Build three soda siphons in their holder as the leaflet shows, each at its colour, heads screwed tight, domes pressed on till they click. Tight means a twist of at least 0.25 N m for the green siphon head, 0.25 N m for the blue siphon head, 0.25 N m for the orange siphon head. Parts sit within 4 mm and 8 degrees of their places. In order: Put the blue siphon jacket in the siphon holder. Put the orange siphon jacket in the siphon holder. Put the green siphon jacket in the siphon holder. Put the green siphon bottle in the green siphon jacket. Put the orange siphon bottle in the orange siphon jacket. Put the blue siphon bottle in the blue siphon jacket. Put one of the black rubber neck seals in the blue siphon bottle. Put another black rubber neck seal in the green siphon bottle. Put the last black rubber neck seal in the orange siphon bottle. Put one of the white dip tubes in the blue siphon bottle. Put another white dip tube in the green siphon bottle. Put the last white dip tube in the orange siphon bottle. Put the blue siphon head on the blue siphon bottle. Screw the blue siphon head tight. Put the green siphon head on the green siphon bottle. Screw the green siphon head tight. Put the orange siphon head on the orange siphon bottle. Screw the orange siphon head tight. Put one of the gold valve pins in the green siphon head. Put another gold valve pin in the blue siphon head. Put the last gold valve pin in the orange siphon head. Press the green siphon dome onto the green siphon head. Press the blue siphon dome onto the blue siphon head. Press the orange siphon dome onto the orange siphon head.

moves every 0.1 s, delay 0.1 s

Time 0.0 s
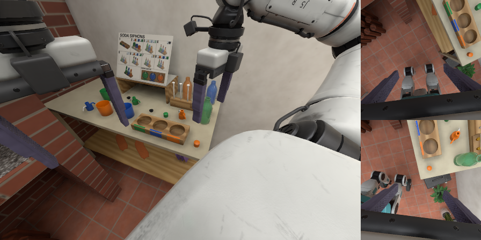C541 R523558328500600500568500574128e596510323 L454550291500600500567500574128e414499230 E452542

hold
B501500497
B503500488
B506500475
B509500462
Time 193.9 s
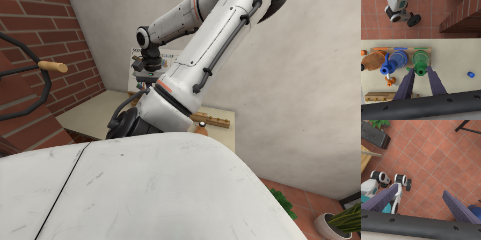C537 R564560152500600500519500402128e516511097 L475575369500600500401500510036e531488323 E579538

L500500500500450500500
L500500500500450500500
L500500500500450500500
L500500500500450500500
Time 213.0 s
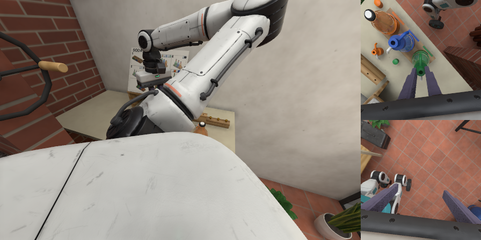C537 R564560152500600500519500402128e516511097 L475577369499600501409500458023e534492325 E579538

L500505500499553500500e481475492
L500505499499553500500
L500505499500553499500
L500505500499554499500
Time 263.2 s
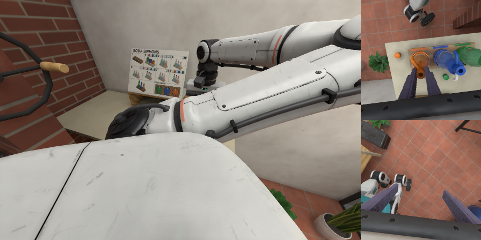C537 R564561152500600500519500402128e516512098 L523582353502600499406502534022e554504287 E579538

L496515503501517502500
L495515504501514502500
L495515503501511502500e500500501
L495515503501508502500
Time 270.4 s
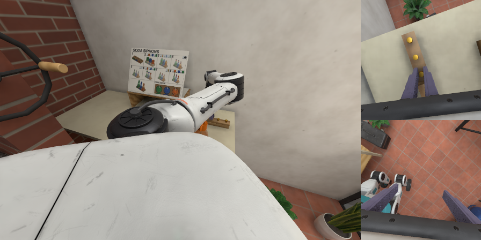C537 R564560152500600500519500402128e516512097 L552621410515598491450500413014e539539342 E579538

L498477499
L491468495
L481464489
L468465481
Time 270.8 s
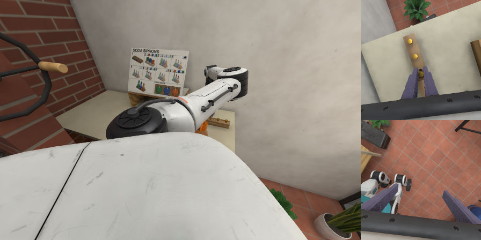C537 R564560152500600500519500402128e516512097 L550612409515598492450500413014e540533341 E579538

L458468475
L454470473
L452471473
L452471473e498476492
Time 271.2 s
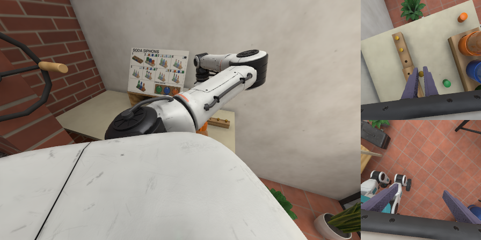C537 R564560152500600500519500402128e516511097 L534597400516598492450501413014e544521333 E579538

L453470473
L453470473499500501500
L452470473
L452470473
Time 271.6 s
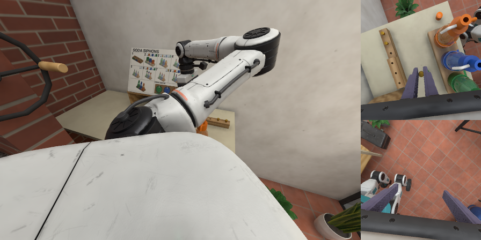C537 R564560152500600500519500402128e516511097 L510582386516598492450501413014e542509330 E579538

L452470473
L453471473
L454472474
L459475478
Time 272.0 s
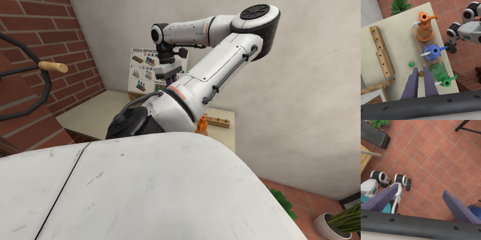C537 R564560152500600500519500402128e516511097 L490569374516598492450501413014e535500332 E579538

L467481483
L479493488
L489503494
L495505498
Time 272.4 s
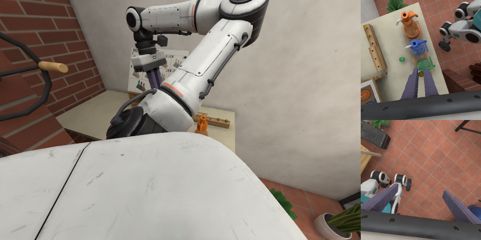C537 R564560152500600500519500402128e516512097 L478563368516598492450501413014e531497333 E579538

hold
hold
hold
L499507500
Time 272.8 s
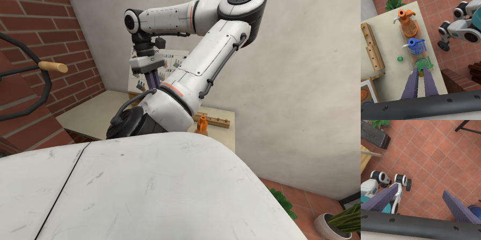C537 R564560152500600500519500402128e516512097 L477564367515598491450500413014e531497334 E579538

L498514499
L499514499
L500510500501500501500
L500509500
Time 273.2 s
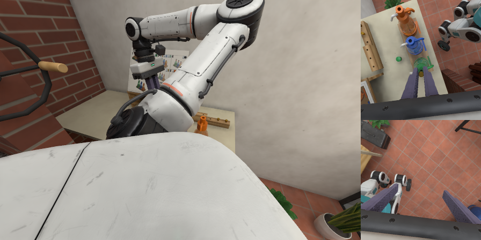C537 R564560152500600500519500402128e516512097 L476569367515598491450500413014e531499335 E579538

L500510500
L500511501
L500510500
L500506500
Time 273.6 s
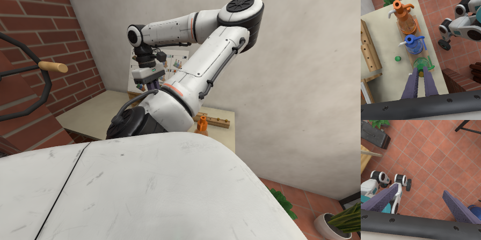C537 R564560152500600500519500402128e516512097 L476574367514599492450500413014e532500336 E579538

hold
hold
L500500500500500500515
L500500500500500500514
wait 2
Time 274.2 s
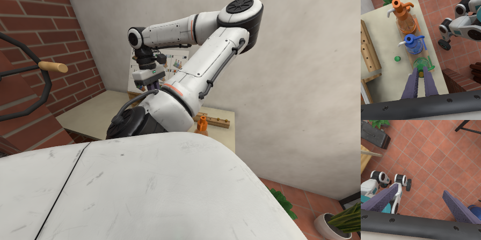C537 R564560152500600500519500402128e516512097 L476574367514599492450500413018e532501336 E579538

hold
hold
L500498500
L500489500
L501479501500500500508
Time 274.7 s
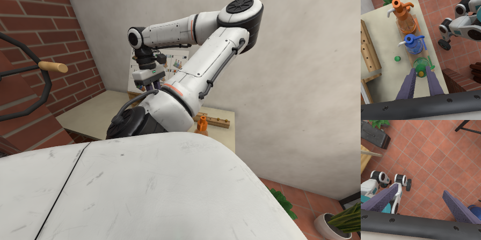C537 R564560152500600500519500402128e516512097 L476574367514599492450500413028e532500335 E579538

L507473503500499500500
L515474507499498500500
L528489512499497500500
L538506517500496500500
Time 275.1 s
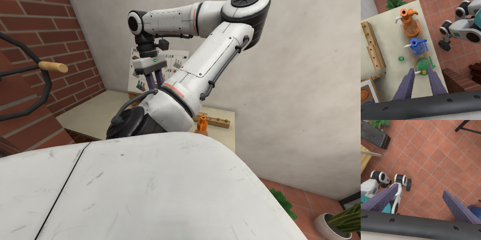C537 R564560152500600500519500402128e516512097 L481563370514599492452500412036e535499332 E579538

L546517521500496499500
L549523523500497499500
L550526523500496499500
L550526523501495499500
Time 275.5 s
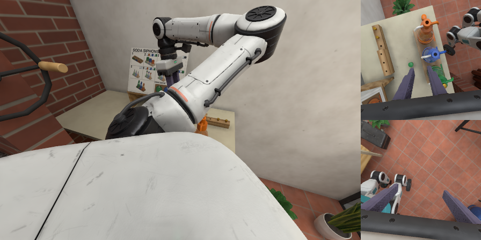C537 R564560152500600500519500402128e516512097 L502571379515599492457499410036e543508328 E579538

L551525523501496500500
L551525523501496500500
L551526523501496499500
L550526524501495499500
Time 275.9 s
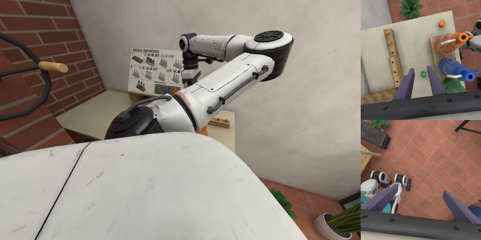C537 R564560152500600500519500402128e516512097 L521581387515599493462499407036e547514326 E579538

L550525524501495499500
L550525524501496499500
L550525524501496499500
L549526524501496499500
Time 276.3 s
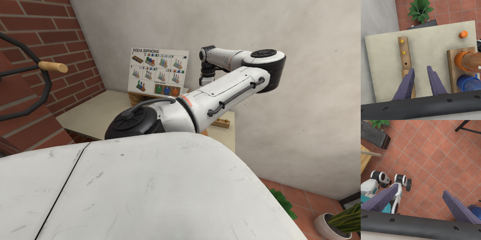C537 R564560152500600500519500402128e516512097 L546594398515599494469499405036e548525329 E579538

L542530521501497499500
L532533516501497499500
L518528510
L507521505
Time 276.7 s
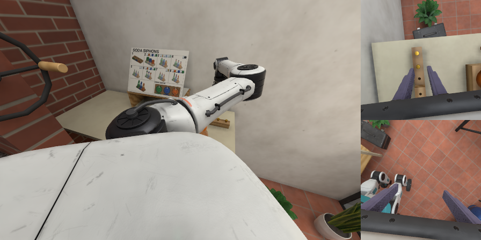C537 R564560152500600500519500402128e516512097 L563607405515599494474498404036e545534335 E579538

L501511503
L501503502501499499500
L500500501
hold
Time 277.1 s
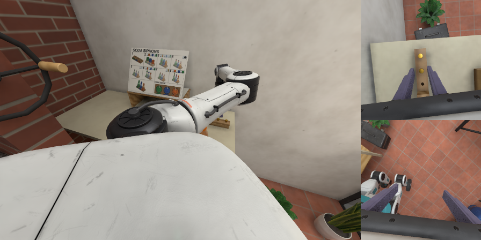C537 R564560152500600500519500402128e516512097 L564611407516599495475500403036e545536336 E579538

L500501500
L500509500
L500518499500501500500
L500520500
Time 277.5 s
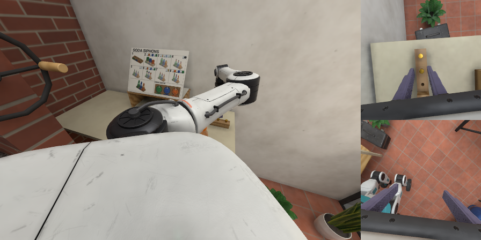C537 R564560152500600500519500402128e516512097 L564613406517599496475500403036e545536336 E579538

L500517500
L500510500
L500503500501500499500
hold
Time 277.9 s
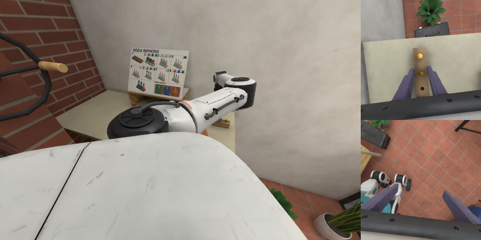C537 R564560152500600500519500402128e516512097 L564620406517599495474500403036e544540336 E579538

L500500500500500500470
hold
hold
hold
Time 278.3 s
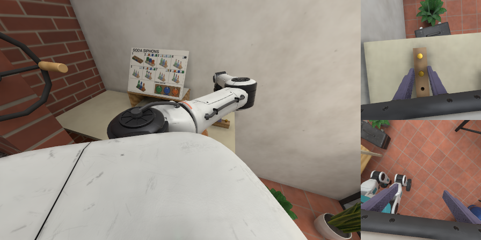C537 R564560152500600500519500402128e516512097 L564620406517598496474500403031e545540336 E579538

hold
hold
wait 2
L500490500
L500478499
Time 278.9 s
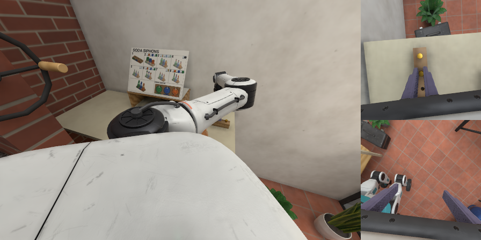C537 R564560152500600500519500402128e516512097 L564620406517598496474500403014e545540336 E579538

L496464496
L489456492
L478456484
L469461476
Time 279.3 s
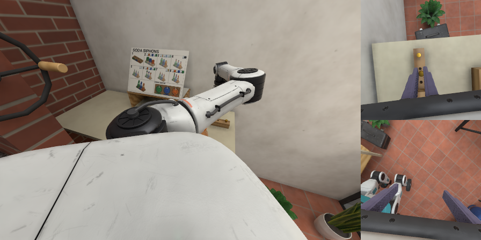C537 R564560152500600500519500402128e516511097 L561603404518598496474501403014e548528330 E579538

L462467472
L459472469
L458473468
L458473468
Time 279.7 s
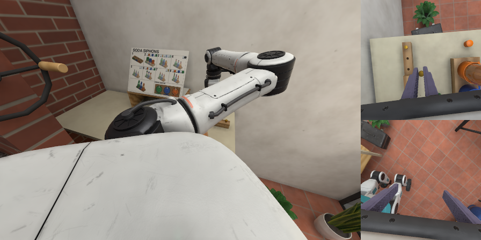C537 R564560152500600500519500402128e516511097 L544589391518598497474502403014e552518320 E579538

L458473468
L458473469
L458473469
L458473469
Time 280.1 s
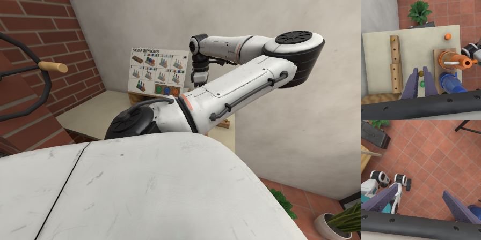C537 R564560152500600500519500402128e516511097 L525577377518598497474502403014e551510314 E579538

L458473469e492478494
L460474470e490477495
L466478474
L473484480
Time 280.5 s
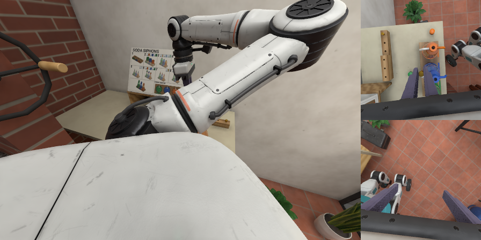C537 R564560152500600500519500402128e516511097 L508565364518598497474502403014e547500312 E579538

L482495488
L490504494
L496505498
L499502499
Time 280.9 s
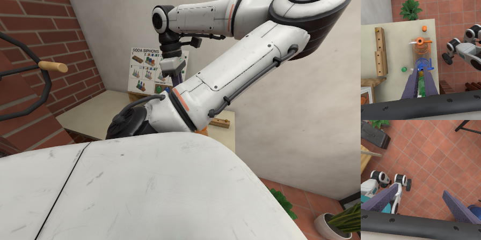C537 R564560152500600500519500402128e516511097 L501563359518598496474501403014e546499312 E579538

hold
hold
L499507501500500501500
L500514502
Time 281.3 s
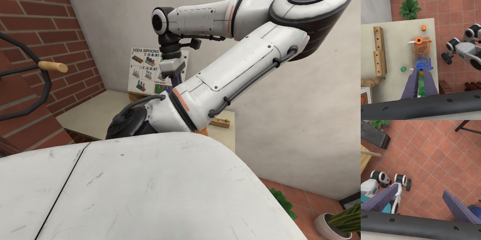C537 R564560152500600500519500402128e516511097 L501565359517599496474500403014e546499313 E579538

L500514501
L500511500
L500510500
L500510500
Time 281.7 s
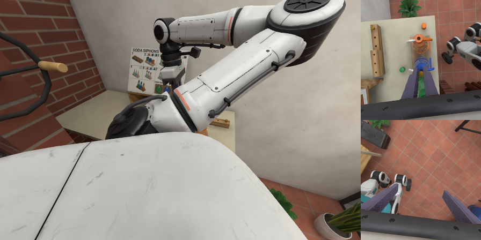C537 R564560152500600500519500402128e516511097 L501570359516599496474500403014e547501313 E579538

L500511500
L500510500
L499506500
hold
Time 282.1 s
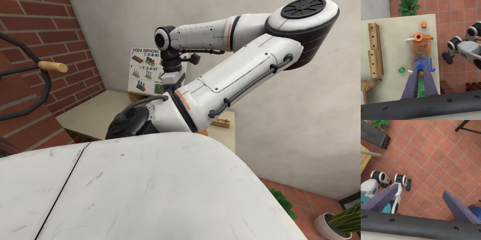C537 R564560152500600500519500402128e516511097 L501574359516599496474500403014e548503314 E579538

hold
L500500500500500500515
L500500500500500500514
hold
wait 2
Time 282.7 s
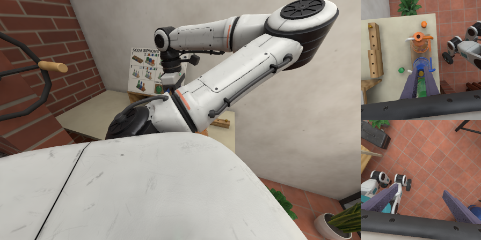C537 R564560152500600500519500402128e516511097 L501574359516599496474500403028e548503315 E579538

hold
L500498500
L501490500
L502482501500500500508
L507481504500499500500
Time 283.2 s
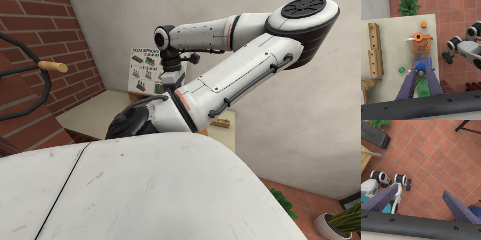C537 R564560152500600500519500402128e516511097 L501572359516599496474500403028e548503314 E579538

L514486508500498500500
L525499515500497500500
L535511521500497500500
L542517525500497500500
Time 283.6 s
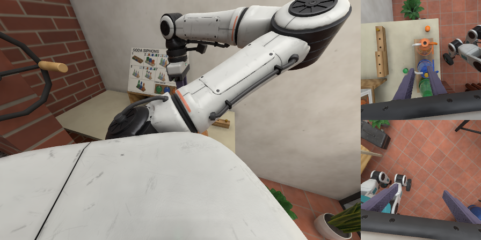C537 R564560152500600500519500402128e516511097 L510568364516599496477500403036e550506311 E579538

L545519526500497499500
L547520527500496499500e506514500
L547520528501495499500
L547520528501495499500
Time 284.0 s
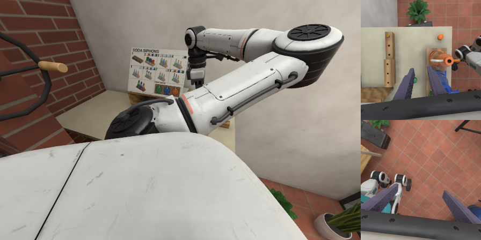C537 R564560152500600500519500402128e516512097 L527575374516599496482499402036e553511311 E579538

L547520528501495499500
L547520528501495499500
L546520528501496499500
L546520528501496499500
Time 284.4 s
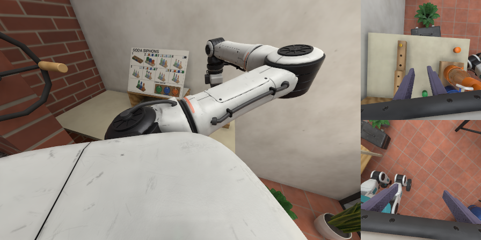C537 R564560152500600500519500402128e516512097 L548584386516599497489499401036e554519315 E579538

L546521528501495499500
L543526526501495499500
L536531522501496499500
L526534516501497499500
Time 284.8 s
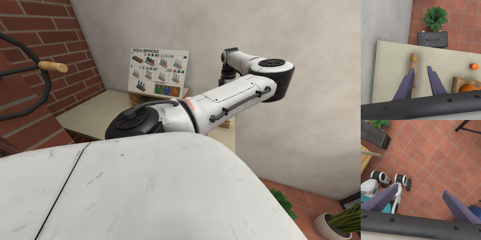C537 R564560152500600500519500402128e516512097 L567594398516599498495499400036e551527324 E579538

L516535511501497498500
L508529507
L503521504501499499500
L501510501
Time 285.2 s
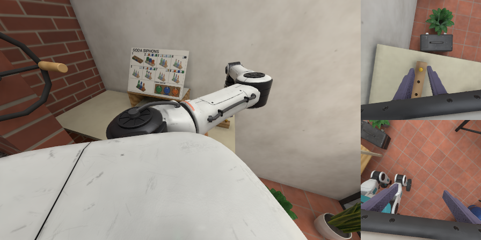C537 R564560152500600500519500402128e516512097 L576609402517599499499499400036e549535330 E579538

hold
hold
hold
L500510500
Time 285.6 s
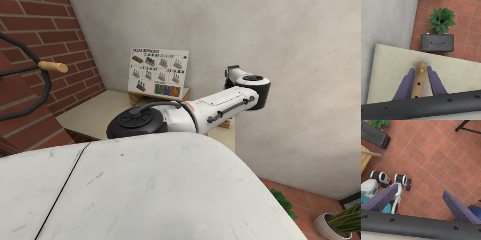C537 R564560152500600500519500402128e516512097 L576611403517598500500500400036e549537330 E579538

L501519500500499500500
L501521501
L500518500
L499510500
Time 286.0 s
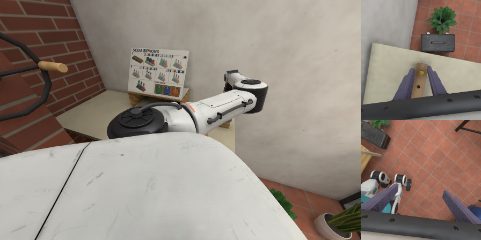C537 R564560152500600500519500402128e516512097 L576619403517599500500500400036e548541330 E579538

hold
L500500500
L500500500500500500470
hold
hold
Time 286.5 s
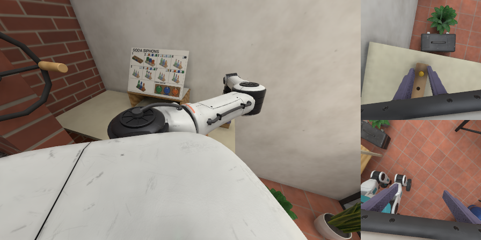C537 R564560152500600500519500402128e516512097 L576620403517599500500500400033e548542330 E579538

hold
hold
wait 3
L500489500
L499476499
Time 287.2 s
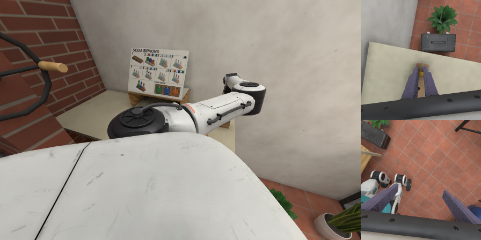C537 R564560152500600500519500402128e516512097 L576620403517599500500500400014e548542330 E579538

L495461495500502500500
L489453488500504500500
L479454478500504500500
L470460468500505501500
